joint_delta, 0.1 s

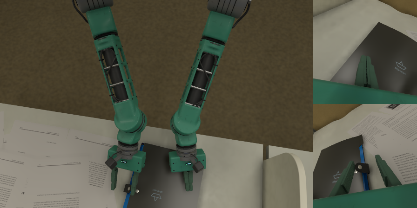R joints -18 26 -13 52 112 29 76, 642 -116 793, 82 -11 -57, -23 -96 -13, 56. L joints -20 32 -15 43 101 26 80, 642 100 773, 81 10 -57, 12 -99 0, 0. Torso joints 436. Base. Camera 671 -9 1667, -35 0 -94, -1 100 0

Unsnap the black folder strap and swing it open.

R506476509535510546406500 L500500500499501500499500 B500500500
